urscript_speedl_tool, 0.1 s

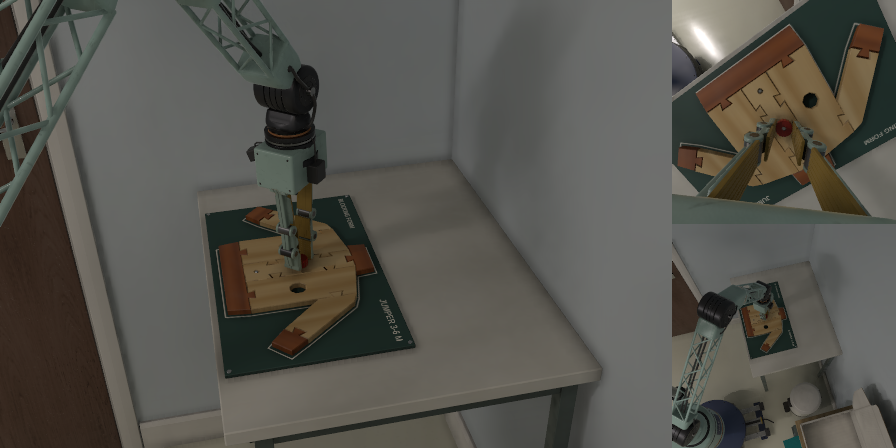R -101 853 1267, 0 100 0, 50 0 87, 31. Base. Camera 903, -2 53 85, 100 3 0

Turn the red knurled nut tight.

speedl(in_tool([0.000, 0.000, 0.000, 0.01, -0.02, 0.50]), a=5)
rq_move(218)
set_base([0.000, 0.000, 0.00])
